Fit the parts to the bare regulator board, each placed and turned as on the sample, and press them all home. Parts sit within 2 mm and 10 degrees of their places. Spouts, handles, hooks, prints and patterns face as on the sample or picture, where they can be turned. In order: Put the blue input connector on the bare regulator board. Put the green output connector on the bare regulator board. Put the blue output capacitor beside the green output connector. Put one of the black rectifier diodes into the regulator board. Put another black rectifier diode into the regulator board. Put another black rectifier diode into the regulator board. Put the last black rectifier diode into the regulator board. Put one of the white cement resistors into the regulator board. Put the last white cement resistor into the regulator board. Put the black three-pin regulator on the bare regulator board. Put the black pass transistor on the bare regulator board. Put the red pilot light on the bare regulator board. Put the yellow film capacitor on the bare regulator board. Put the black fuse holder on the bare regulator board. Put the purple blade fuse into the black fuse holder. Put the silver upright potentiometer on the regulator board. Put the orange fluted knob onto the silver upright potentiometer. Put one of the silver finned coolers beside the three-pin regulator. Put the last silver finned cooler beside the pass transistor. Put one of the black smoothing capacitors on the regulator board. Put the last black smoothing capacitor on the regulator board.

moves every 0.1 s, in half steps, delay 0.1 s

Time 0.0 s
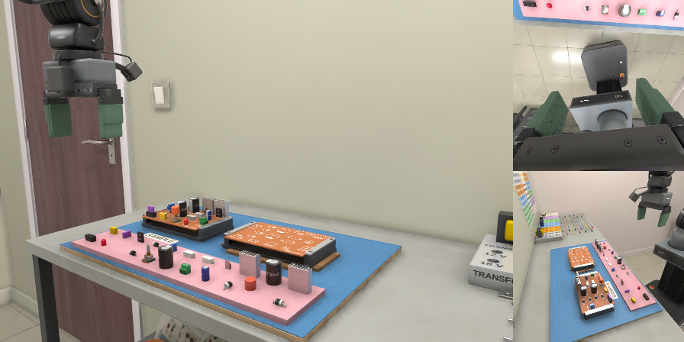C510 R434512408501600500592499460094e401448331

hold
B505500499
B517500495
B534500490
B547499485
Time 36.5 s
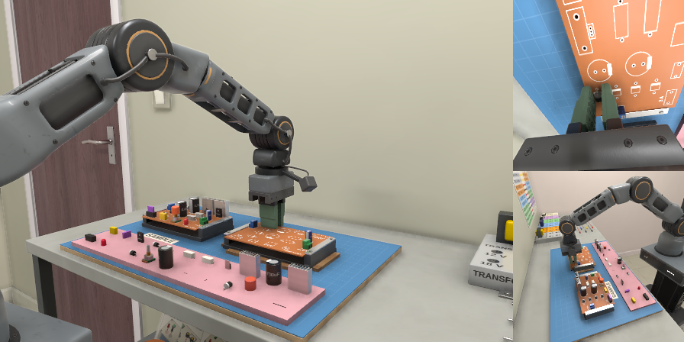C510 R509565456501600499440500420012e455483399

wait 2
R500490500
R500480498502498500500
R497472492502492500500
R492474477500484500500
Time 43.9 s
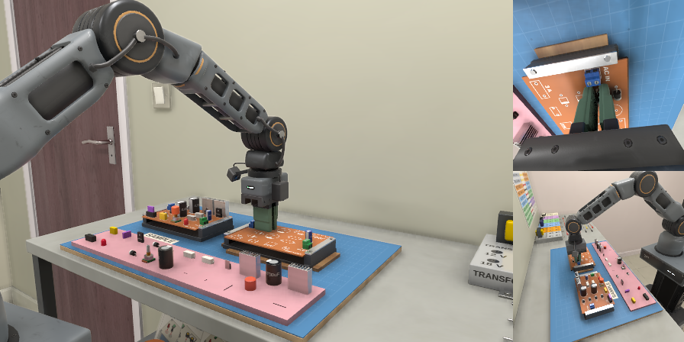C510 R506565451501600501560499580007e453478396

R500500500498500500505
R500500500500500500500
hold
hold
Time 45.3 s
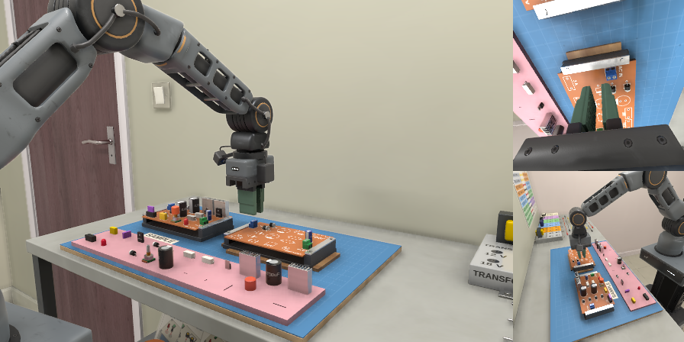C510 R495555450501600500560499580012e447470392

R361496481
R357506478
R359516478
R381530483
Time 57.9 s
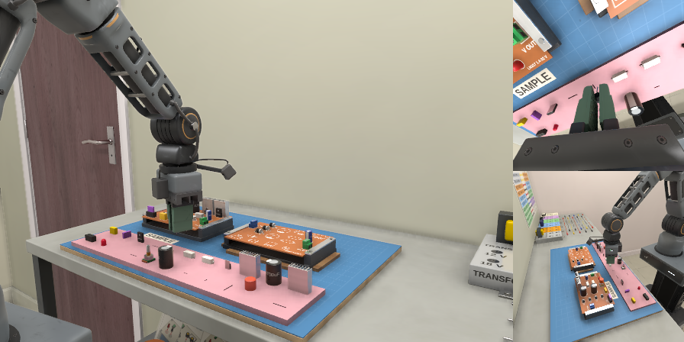C510 R465560436500600500562500422007e429456380

R557500510500410498500
R555500509500410498500
R555500509500408500500
R555500509500410500500
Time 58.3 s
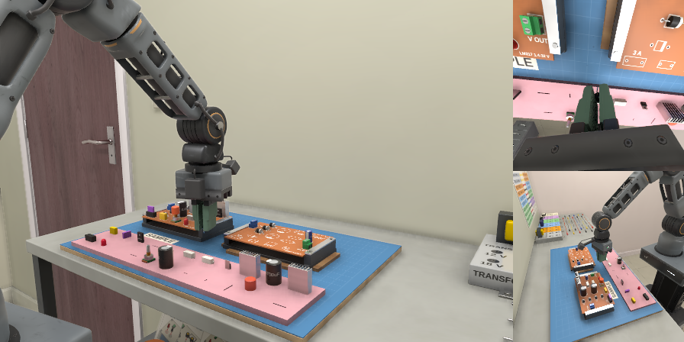C510 R477560438500600500597500475007e435459383

R555500509500410500500
R557500510500410498500
R556500507500412500500
R552506507500416500500
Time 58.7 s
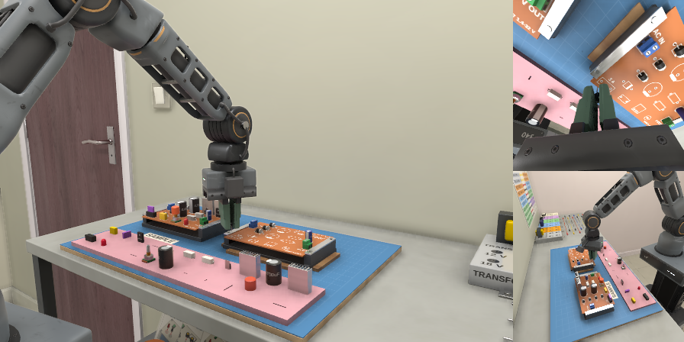C510 R489560440501600499592500538007e441463386

R548510507500424500500
R535514507500444498500
R522514504500464500500
R510510501500482500500
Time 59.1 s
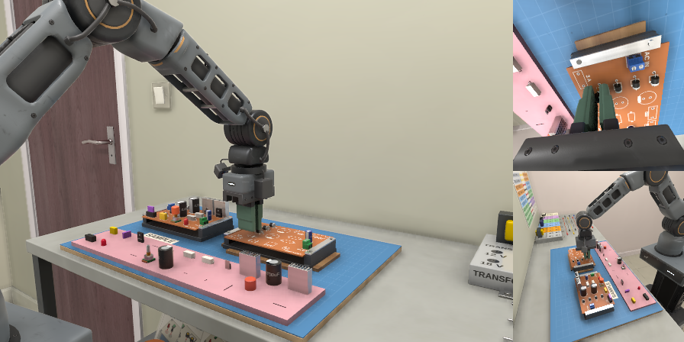C510 R498562441501600499564500577007e447468389

hold
hold
hold
R498502500
R498504500
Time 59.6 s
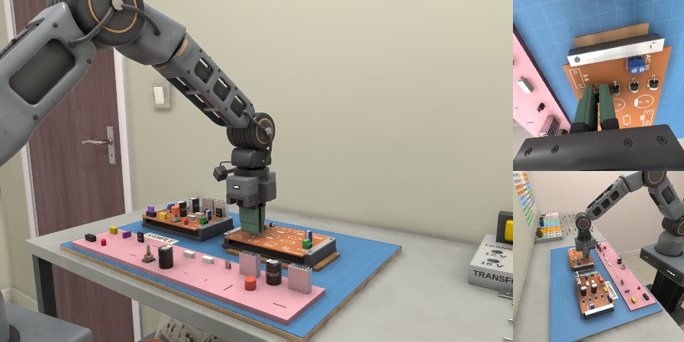C510 R499563441501600499560500580007e448469389

R498506500
R500508502
R500512502
R500516500
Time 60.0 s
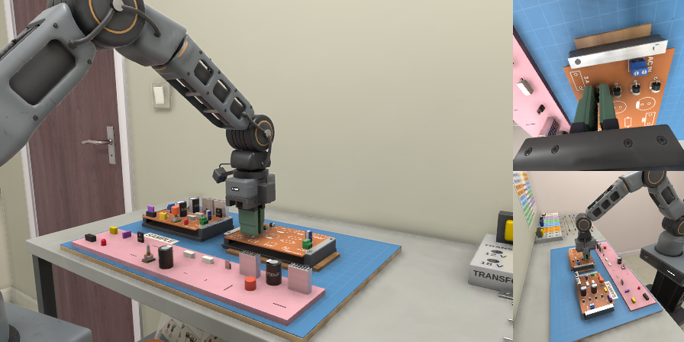C510 R498564441500600499560500580007e448469390

R500522500
R500524500
hold
hold
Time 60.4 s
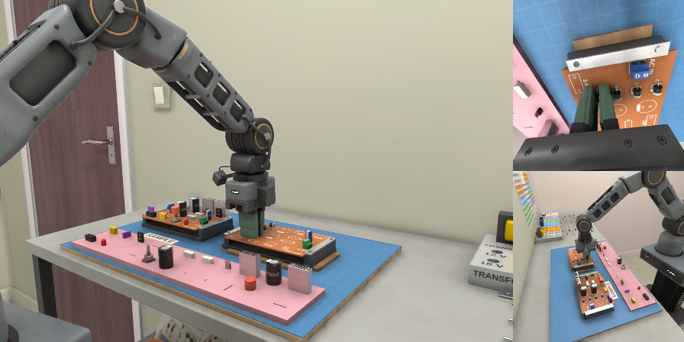C510 R498565441501600500560499580007e448470390

R500512500
R500504500500500502510
R500502500500500500505
hold
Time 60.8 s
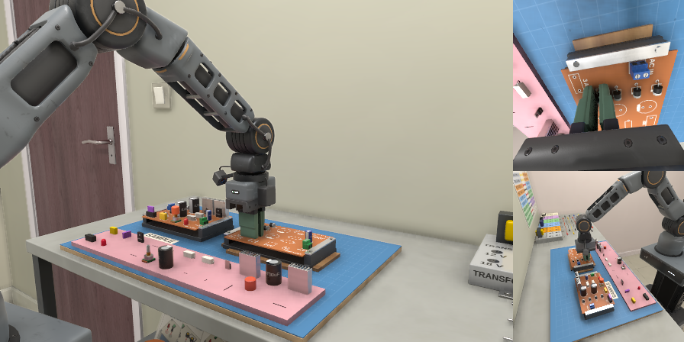C510 R498565441501600499560500580007e448470390

hold
hold
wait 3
R500490500
R500482500
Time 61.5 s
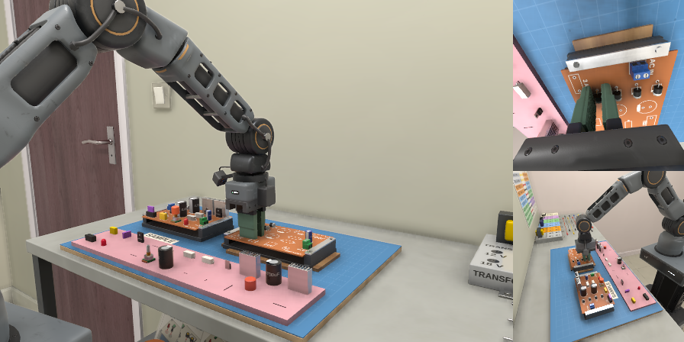C510 R498565441501600499560500580012e448470390

R498478500
R490484495
R471490487
R450496479500500500512
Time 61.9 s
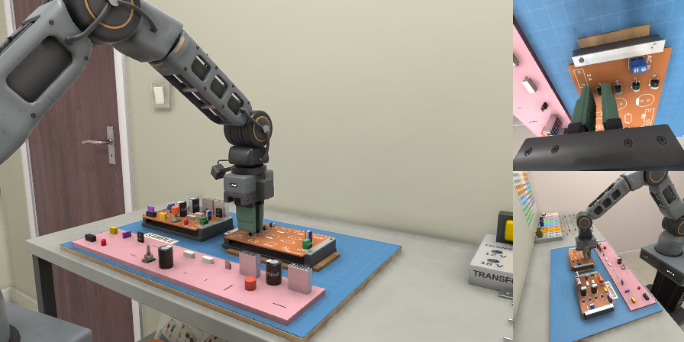C510 R497561441501600500560500580012e447468389

R425502469
R409508461
R406518459
R415528464
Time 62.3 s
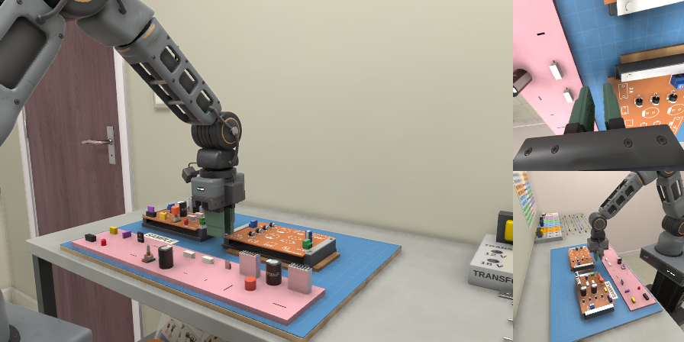C510 R481562434501600500560499580020e439461384

R438528474500500502500
R461520484
R483510492
hold
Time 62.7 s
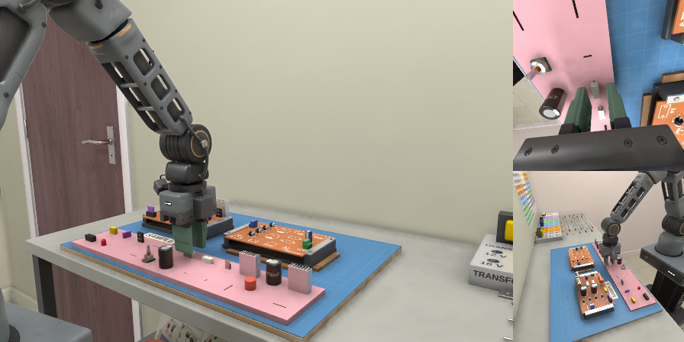C510 R469567429501600500560500580024e433457381

hold
R500500500
R500502500500500500491
R500508500
R500514500
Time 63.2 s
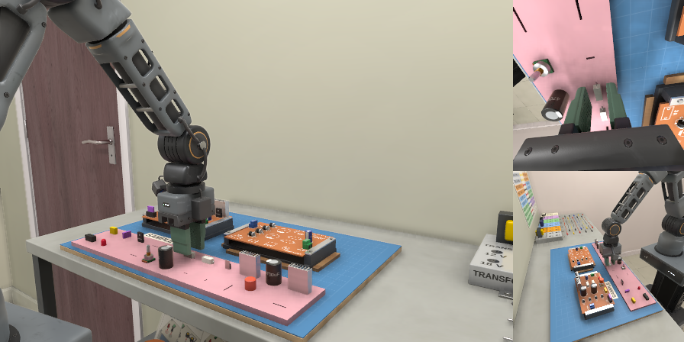C510 R469568429501600500560500580024e433457381

R500514500
R500510500
hold
hold
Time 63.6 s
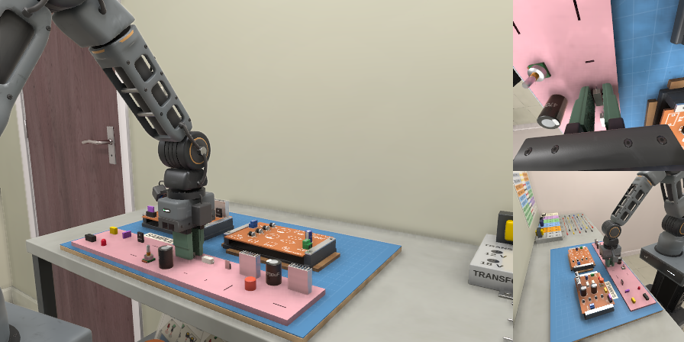C510 R469570429501600500560500580015e434458382

R500500500500502500485
hold
R500500500500500500500
hold
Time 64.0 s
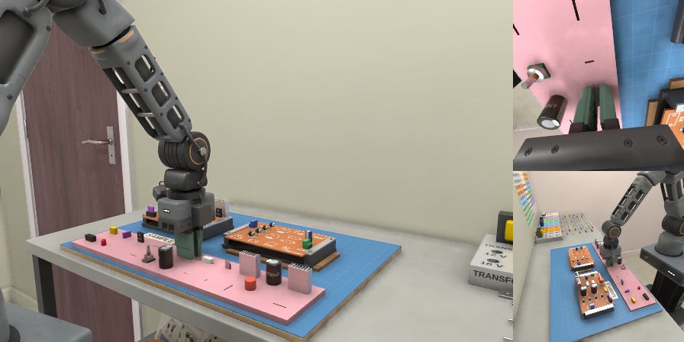C510 R469570429501600500561500579008e434458382

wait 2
R500490500
R500480500
R500464500
R504456500
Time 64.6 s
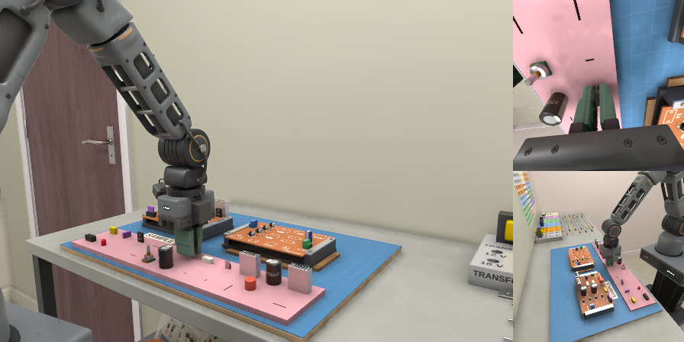C510 R469568429501600500561500580008e433457381

R524462504
R549478509
R585492516
R611498519
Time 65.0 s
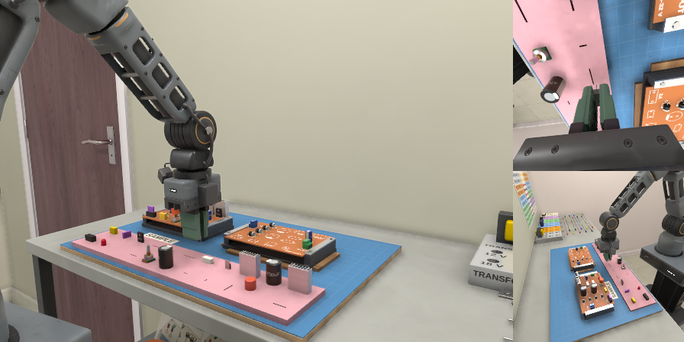C510 R474561430501600500561500580008e433456379

R630500523
R638502523
R632504523
R618504521
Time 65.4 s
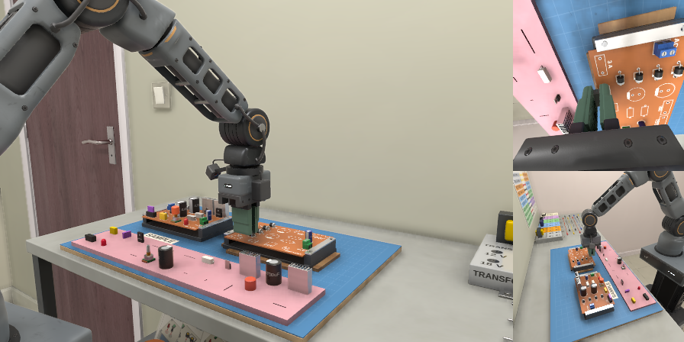C510 R499561434500600499561500580008e447465385

R589508517
R553512509
R526510504
hold
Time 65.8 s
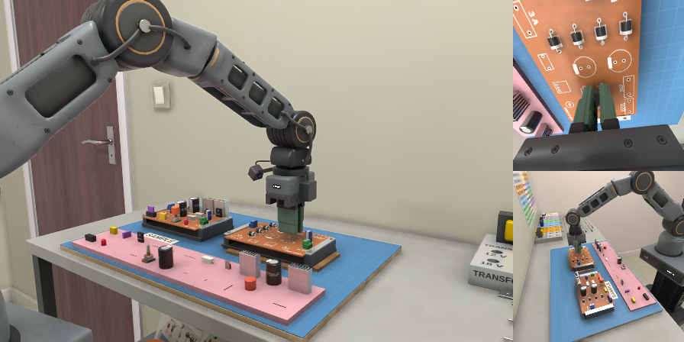C510 R518562437500600499561500579008e458476389

hold
hold
R498500502500498500500
R498502502
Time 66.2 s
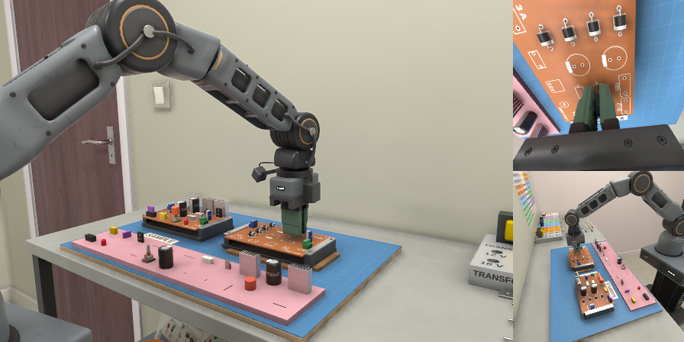C510 R519563437501600500561500580008e459477389

R500504502
R500508500
R500514500
R500518500
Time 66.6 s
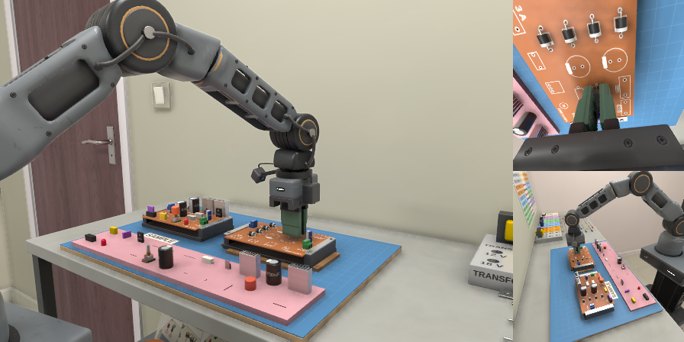C510 R519563437501600500560500580008e459478390

R500524500
R498526500
R498522500
hold
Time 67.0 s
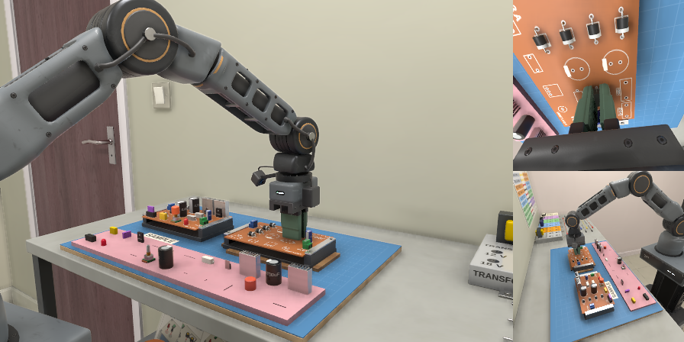C510 R519565437501600500560499580008e459478390

hold
R500512500
R500502500498500502510
R500500500500500500505
R500500500500500500500
hold
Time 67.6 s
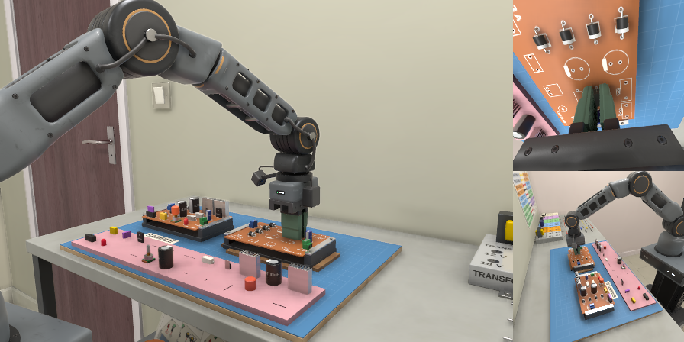C510 R519565437501600499560500580008e459478390

hold
hold
hold
hold
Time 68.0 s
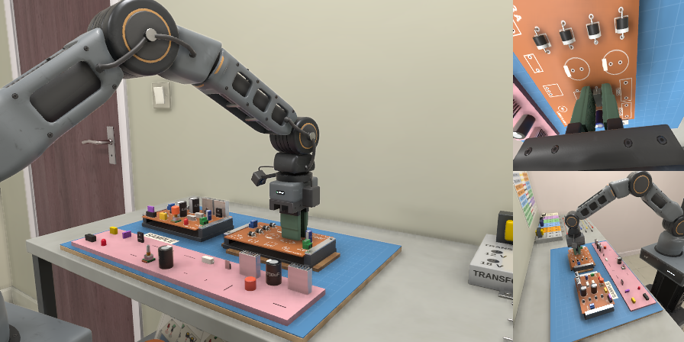C510 R519565437501600499560500580013e459478390

hold
R500490500
R498482500
R494480497
R483484492
R456490482
